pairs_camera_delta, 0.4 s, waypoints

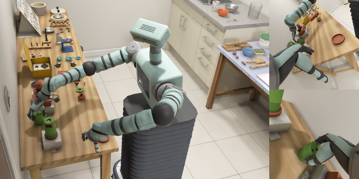R -536 152 1621, -7 80 59, -81 30 -50, 50, tips 13 7 104, 18 70 105, 4 70 105. L -209 267 1408, -6 80 59, 64 49 -59, 81, tips 13 10 103, 18 -89 104, 3 -90 105. Base. Camera 1164, 7 -80 -59

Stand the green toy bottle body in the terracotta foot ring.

R: position x=+2 y=-7 z=-6 grip=-17 thumb thumb_x=+1 thumb_y=+16 thumb_z=-1 index index_x=-1 index_y=-10 index_z=-1 middle middle_x=+0 middle_y=-6 middle_z=-1 | L: position x=+0 y=+0 z=+0 | base forward=+0 left=+0 turn_left=+0.0
